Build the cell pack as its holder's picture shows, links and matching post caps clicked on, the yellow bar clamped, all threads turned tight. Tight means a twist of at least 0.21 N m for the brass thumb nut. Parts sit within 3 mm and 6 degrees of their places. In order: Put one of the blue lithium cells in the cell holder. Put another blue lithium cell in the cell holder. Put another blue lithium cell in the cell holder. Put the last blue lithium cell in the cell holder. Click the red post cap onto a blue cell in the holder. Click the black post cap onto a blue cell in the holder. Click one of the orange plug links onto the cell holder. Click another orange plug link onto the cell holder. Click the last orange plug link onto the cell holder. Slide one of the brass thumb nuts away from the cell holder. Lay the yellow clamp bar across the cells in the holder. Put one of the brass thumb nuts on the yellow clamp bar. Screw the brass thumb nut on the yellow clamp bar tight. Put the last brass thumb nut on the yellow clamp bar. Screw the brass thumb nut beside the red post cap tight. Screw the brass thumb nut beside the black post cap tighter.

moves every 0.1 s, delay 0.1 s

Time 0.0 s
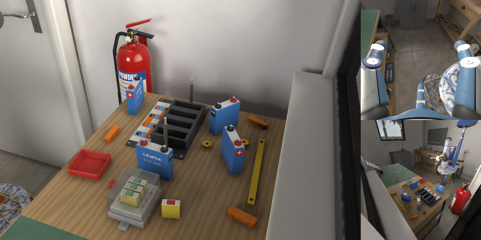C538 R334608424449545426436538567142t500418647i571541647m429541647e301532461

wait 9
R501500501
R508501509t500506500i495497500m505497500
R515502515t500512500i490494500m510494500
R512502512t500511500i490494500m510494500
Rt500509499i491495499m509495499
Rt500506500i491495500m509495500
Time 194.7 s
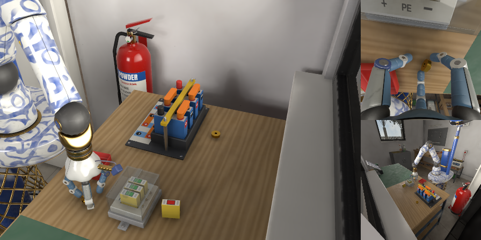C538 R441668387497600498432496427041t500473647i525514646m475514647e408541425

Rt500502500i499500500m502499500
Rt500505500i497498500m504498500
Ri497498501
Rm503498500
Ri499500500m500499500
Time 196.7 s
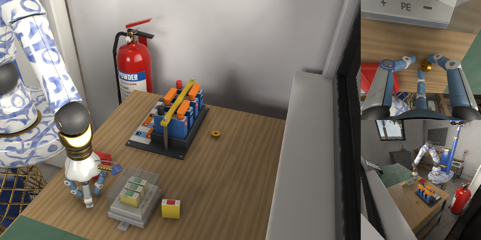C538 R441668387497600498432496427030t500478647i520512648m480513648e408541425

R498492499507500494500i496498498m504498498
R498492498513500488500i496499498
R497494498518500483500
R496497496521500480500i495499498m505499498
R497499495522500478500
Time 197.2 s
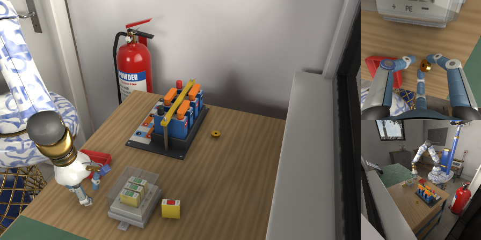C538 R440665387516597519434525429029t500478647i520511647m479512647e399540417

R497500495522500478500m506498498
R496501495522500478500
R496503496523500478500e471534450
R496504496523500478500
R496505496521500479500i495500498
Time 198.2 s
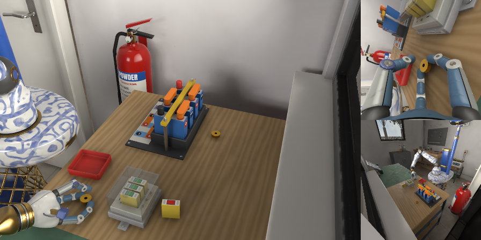C538 R439667385563538568475593472029t500478647i520511646m480511647e377572376

hold
hold
Rt500499500m506501499
R501499500t500493500i499504499m501504499
R501498500t500491500i502506499m497507499
R500496500i504507499m496507499
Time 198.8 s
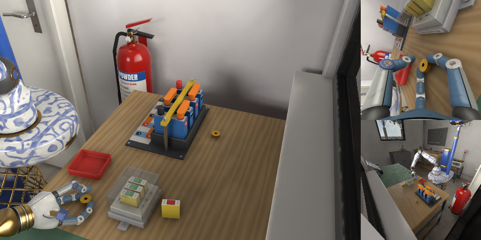C538 R439668385563538568475593472030t500476647i520511646m480510647e377573375

R498492499i504506500m496506499
R497488498498499499500i505504500m495505500
R498484498493497497500i504499501m496500501
R498482498487494496500
R498484499478490493500m499498501
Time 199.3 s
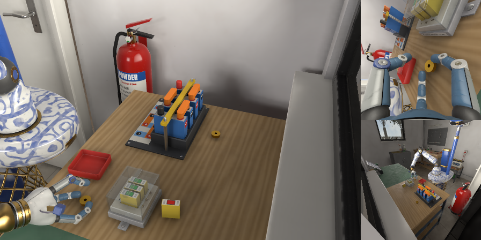C538 R438663384562540567477592467046t500469647i526518646m474518646e376568377

R499488500471485491500
R501492500467481491500m500499500
R502496501466478491500
R502498502466475492500
R502498502466473493500
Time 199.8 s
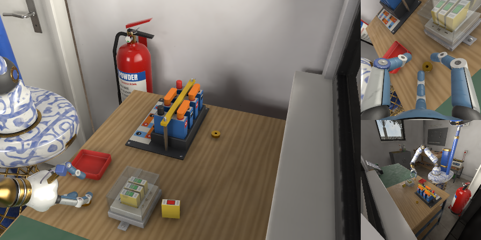C538 R438658383553563557507564423046t500469647i527516646m473516647e376554389

R502498502468470495500
R502498503469468497500
R503499503471467498500
R503499503473466499500
R502499502475465502500
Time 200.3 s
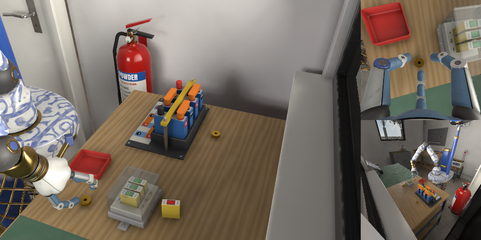C538 R439658384534587537559511420046t500469647i527516646m473516647e380543402

R502499503476464504500
R503499503478462505500
R503499503481463507500
R502499503484467508500
R502500502487472508500
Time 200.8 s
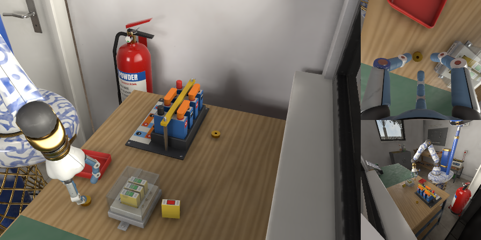C538 R439658385511599513597492476046t500469647i527516646m473516647e387538412

R501500501491480506500
R501500500495488504500
R500499500498494502500
R500500500
hold
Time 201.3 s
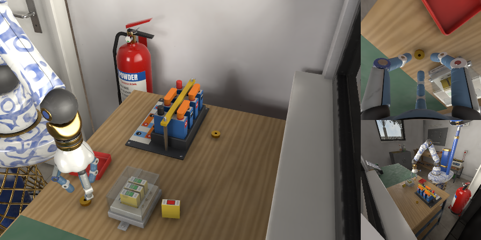C538 R439658385500600500600500510046t500469647i527516646m473516647e391537416

hold
R499507499
R498516498e504506488
R499524498500501500500e507510484
R499526498
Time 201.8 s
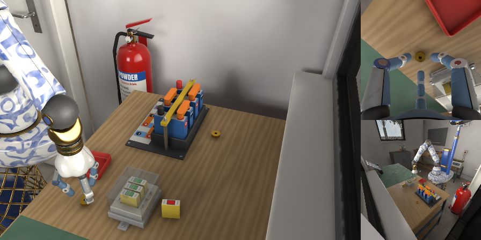C538 R439663384500600500600500510046t500469647i527516646m473516647e392539414

R499520500
R499511500
R500504501
hold
hold
R500499501
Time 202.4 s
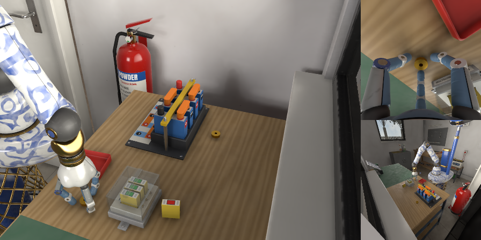C538 R439670384500600500600500509046t500469647i527516646m473516647e395542409

R501498501
hold
R500498500
hold
hold
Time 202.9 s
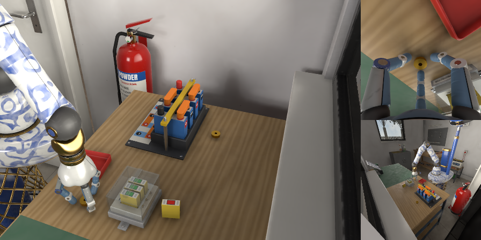C538 R439669384500600500600500509046t500469647i527516646m473516647e395542410

Rt500503500i498499500m502499500
Rt500509500i493496500m507496500
Rt500512500i490494500m510494500
R500500500t500506500i490494500m509495500
Rt500505500i496497500m505497500
Rt500503499i498499499m503498499
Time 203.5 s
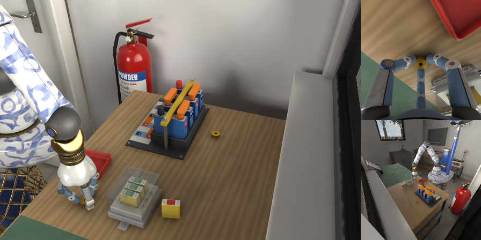C538 R439669384500600500600500509026t500479647i518510647m481511647e395542410

Rt500509496i492496495m509495495
Rt500513494i485492492m515491492
Rt500515493i483490491m517489490
R500496500
R500492500500499500500
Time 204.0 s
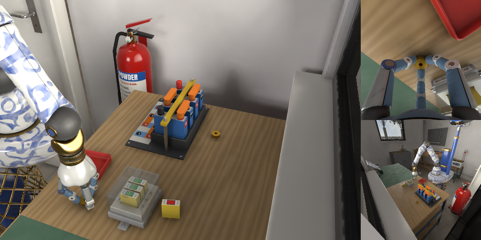C538 R439669384500600500600500509023t500481646i517510646m483511646e395542410

R503483502500496500500i485491492
R508474504499492499500
R514466508498483498500
R521461513496473497500t500515493i484490491m517488490
R528463518493464495500t500516492i483489490m518487489
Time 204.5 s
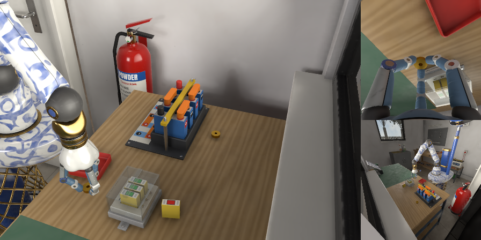C538 R443656387502600498596498528023t500481646i516510646m483510646e391538415

R531467522491459493500
R532473524489457492500
R532479526487457491500
R531485527486457492500
R530488527486457494500
